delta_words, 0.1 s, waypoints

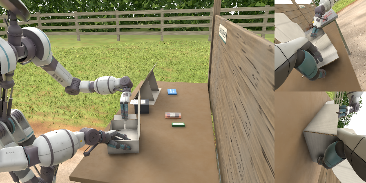R -75 716 1081, 85 53 -3, 3 0 100, 5, tips 17 45 152, 30 70 153, 6 71 154. L -113 717 1470, 1 97 -26, -4 26 97, 31, tips 22 -30 154, 30 -81 155, 6 -82 155. Base. Camera 758, -1 34 94, 100 3 0

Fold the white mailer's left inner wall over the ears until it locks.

R right 1 down 8 near 1 cw 1 tipright 1 close 5t501511497i500497499m499496499 L right 2 up 3 near 20 tipnear 4 close 15t500493500i500509500m500508500 B500500500
